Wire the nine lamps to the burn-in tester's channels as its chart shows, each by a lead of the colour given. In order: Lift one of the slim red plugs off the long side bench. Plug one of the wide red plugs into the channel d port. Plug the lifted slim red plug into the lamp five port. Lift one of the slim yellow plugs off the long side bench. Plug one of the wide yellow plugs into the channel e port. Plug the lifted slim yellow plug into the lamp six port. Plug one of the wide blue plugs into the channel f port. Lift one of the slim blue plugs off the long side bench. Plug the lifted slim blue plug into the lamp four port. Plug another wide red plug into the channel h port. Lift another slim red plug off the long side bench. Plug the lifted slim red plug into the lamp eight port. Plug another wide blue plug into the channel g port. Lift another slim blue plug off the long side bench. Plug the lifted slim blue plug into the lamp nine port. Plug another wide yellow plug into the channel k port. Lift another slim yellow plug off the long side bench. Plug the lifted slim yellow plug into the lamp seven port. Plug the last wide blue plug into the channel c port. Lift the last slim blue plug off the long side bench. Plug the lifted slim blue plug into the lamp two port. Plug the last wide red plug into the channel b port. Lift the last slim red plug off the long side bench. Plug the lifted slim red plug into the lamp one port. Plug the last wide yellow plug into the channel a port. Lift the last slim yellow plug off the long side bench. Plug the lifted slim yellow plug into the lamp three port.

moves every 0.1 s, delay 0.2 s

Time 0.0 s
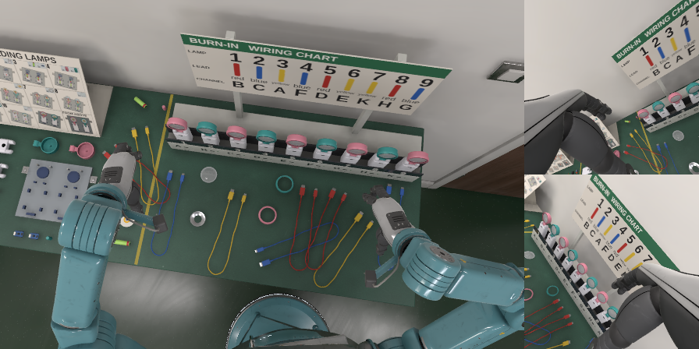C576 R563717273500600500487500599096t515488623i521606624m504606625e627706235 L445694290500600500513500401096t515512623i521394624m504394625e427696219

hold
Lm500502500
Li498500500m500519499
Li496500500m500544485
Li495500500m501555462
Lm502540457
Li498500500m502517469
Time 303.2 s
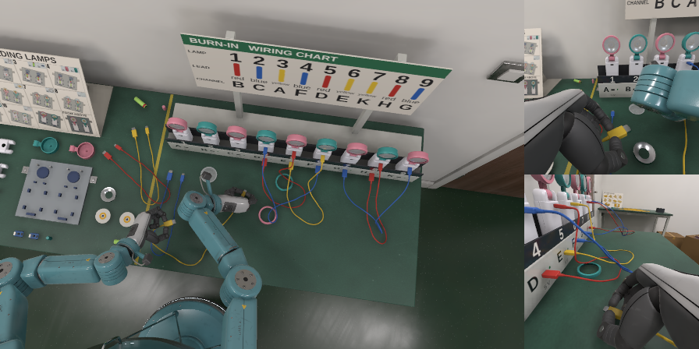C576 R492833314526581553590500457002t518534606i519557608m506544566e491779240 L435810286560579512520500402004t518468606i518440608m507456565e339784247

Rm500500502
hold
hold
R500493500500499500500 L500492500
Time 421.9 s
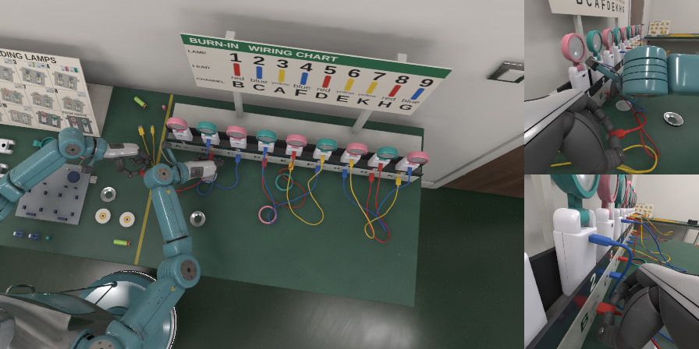C576 R464831343517581556597495478005t517533607i518559608m506545563e446799250 L413814326533579449417499444001t518465606i518442608m506455566e317786298

Rt503518490i504482489
Rt503520488i504481487
Ri503480486
Rt504521488
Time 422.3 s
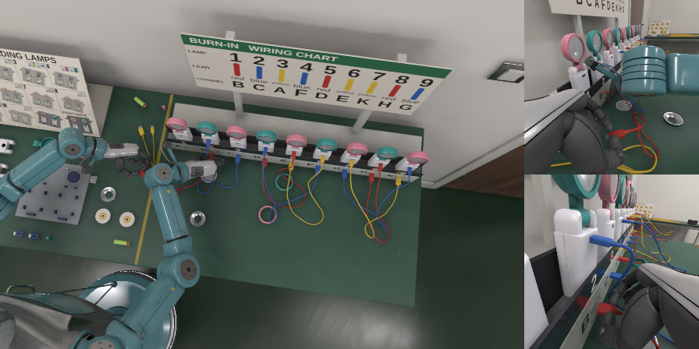C576 R464831343517581556597495478004t516533606i518559609m506545563e446798251 L413814326533579449417499444001t518465606i518442608m506455566e317786298

R500501503501502501500
R499501504501503502500
R499500505
R500500505500501501500
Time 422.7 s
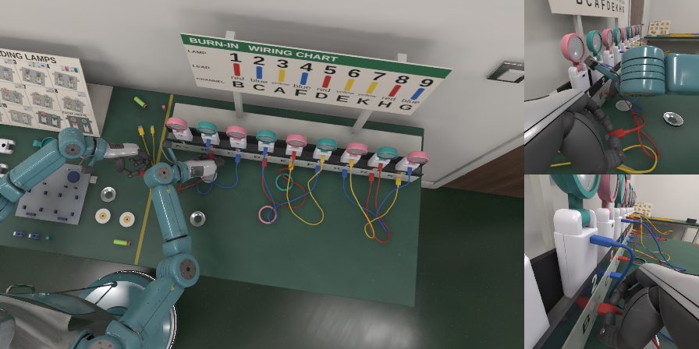C576 R464831343517581556597496476004t516533606i519560609m506545563e446798251 L413814326533579449417499444001t518465606i518442608m506455566e317786298

R500500505
hold
hold
R499500505500501501500
R499500506500502503500
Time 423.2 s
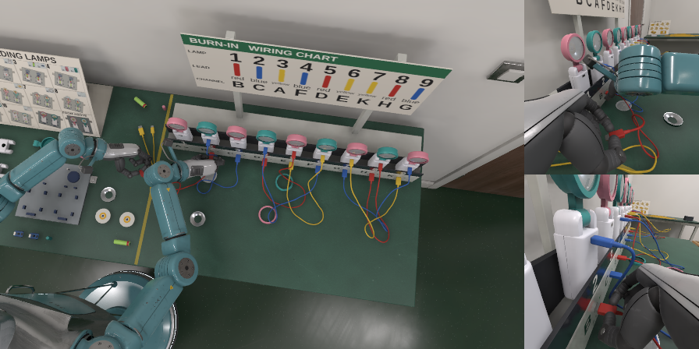C576 R464831344517581556597497475004t515533606i519560609m506545563e445798252 L413814326533579449417499444001t518465606i518442608m506455566e317786298

hold
R500500507
R500500507
hold
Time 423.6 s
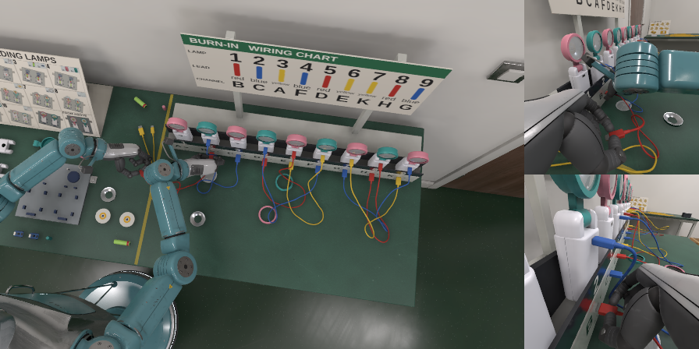C576 R464831344516582555596499473004t515534606i519560609m506545563e444797253 L413814326533579449417499444001t518465606i518442608m506455566e317786298

R500500506
hold
hold
hold
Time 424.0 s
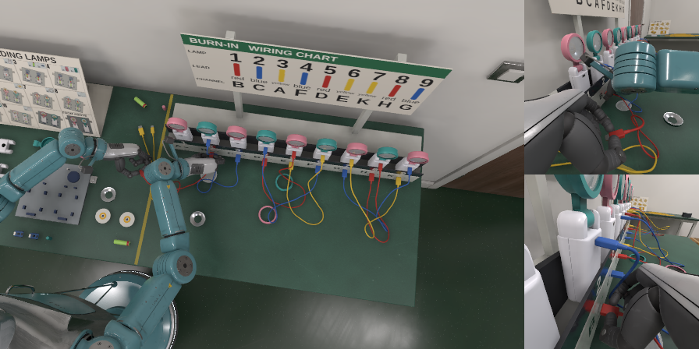C576 R464831345516582555596499473004t514534606i519560609m506545563e443797254 L413814326533579449417499444001t518465606i518442608m506455566e317786298

hold
hold
R499500503
hold
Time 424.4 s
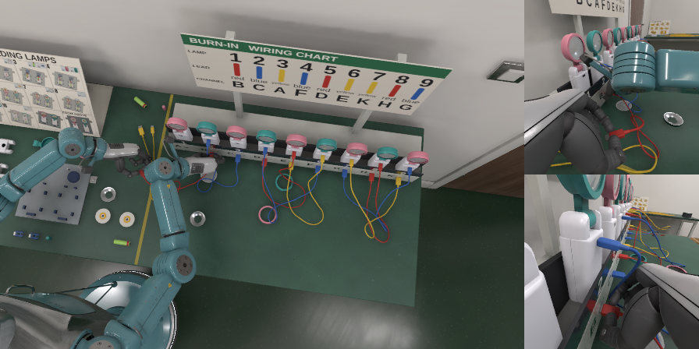C576 R464831345516582556596499473004t514534606i519559609m506545563e443797254 L413814326533579449417499444001t518465606i518442608m506455566e317786298

hold
R499500502
R500500500t506520488
Rt505516492i503484490m500499502
R500501500499500500500t504505498i501496496m500498506
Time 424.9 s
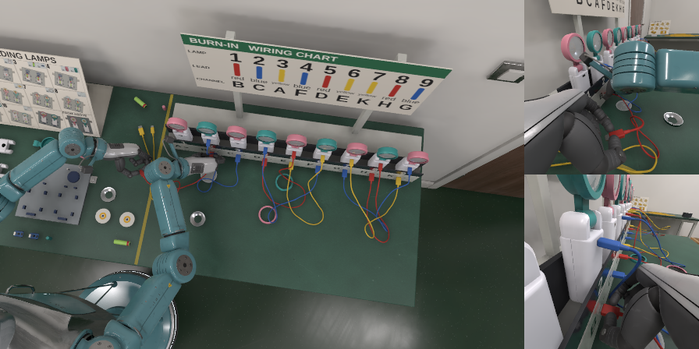C576 R464831345516581556596499473004t514534606i519559609m506545563e444797254 L413814326533579449417499444001t518465606i518442608m506455566e317786298

Rt503494501i499507499m500500508
Rt502493499i499510499m500499509
Rt501491500i498511500m500500506
Ri499507500
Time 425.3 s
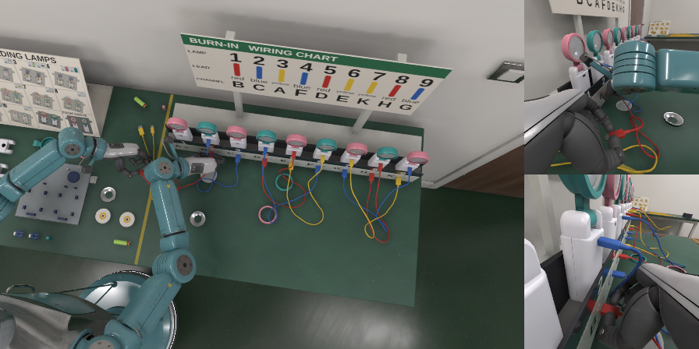C576 R464831345516582555596499473010t517529606i518565607m506544571e443797254 L413814326533579449417499444001t518465606i518442608m506455566e317786298

Rt500498501i499504500
hold
R500501498500499500500
R500502496500497500500i500499500
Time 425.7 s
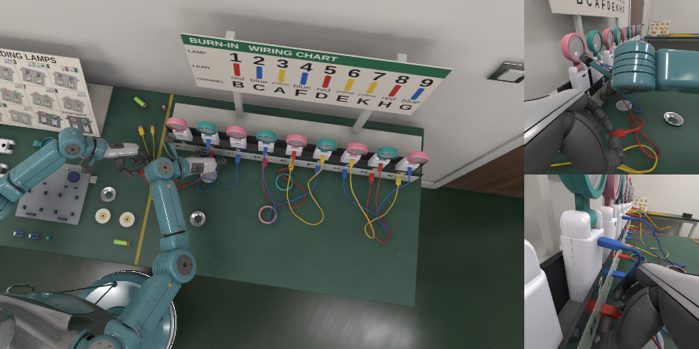C576 R464831345516582555596499473018t517525607i517572607m506544574e443797254 L413814326533579449417499444001t518465606i518442608m506455566e317786298

R500503492499495501500
R500504489499493501500
R500504490499493501500i500499500e515505486
R500504492499495501500i500499500
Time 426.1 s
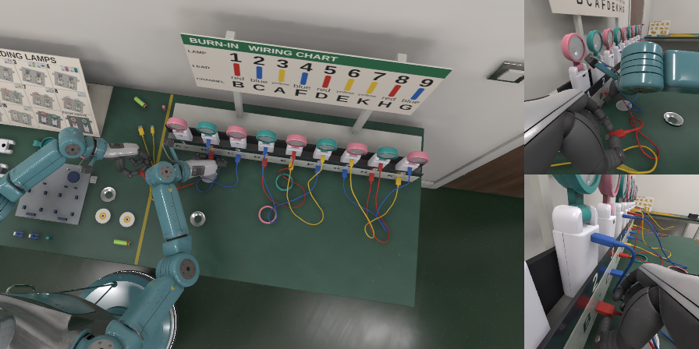C576 R464832343513582555598500478018t517525607i517571607m506544574e446798251 L413814326533579449417499444001t518465606i518442608m506455566e317786298

Ri500498500
hold
R500500500
Ri500500501
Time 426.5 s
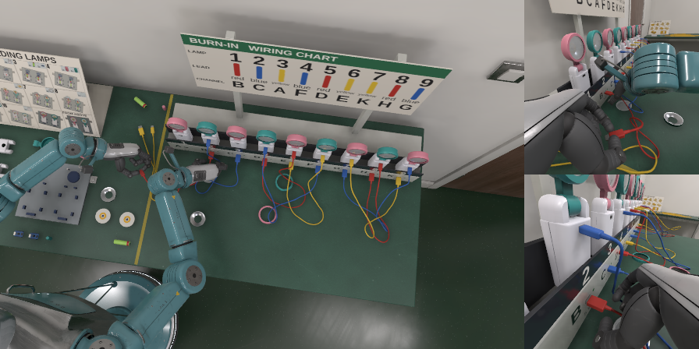C576 R464833340509583555599500484016t517525607i517568608m506544574e450800247 L413814326533579449417499444001t518465606i518442608m506455566e317786298

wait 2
R499499501t500502499i500498500
Rt501505500i501495500
Rt501505500i501495500
Ri501495500
Ri500495500
Rt500502500i500495500
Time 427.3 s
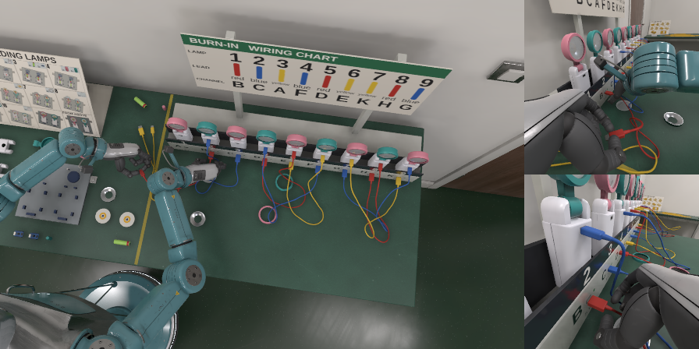C576 R463833340509583555599500484010t517529607i518564608m506544574e450800247 L413814326533579449417499444001t518465606i518442608m506455566e317786298

Rt500502500i500495500
Rt500503500i501495500
Rt500504500i501495500
Rt500504500i501495500
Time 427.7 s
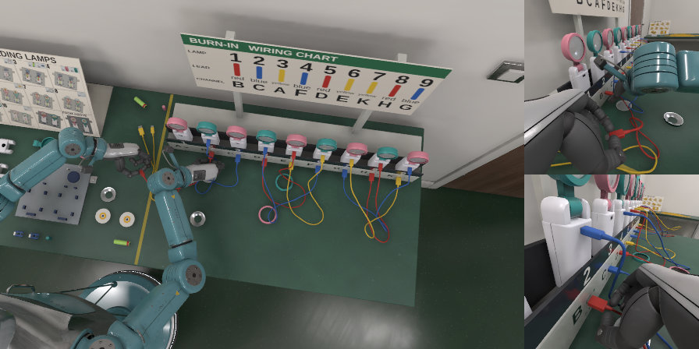C576 R463833340509583555599500484005t518532607i518558608m507544574e450800247 L413814326533579449417499444001t518465606i518442608m506455566e317786298

Rt500504500i500495500
Rt500503499i500498499
Rt500501499i500498499
Rt501506496i502493496m500500498
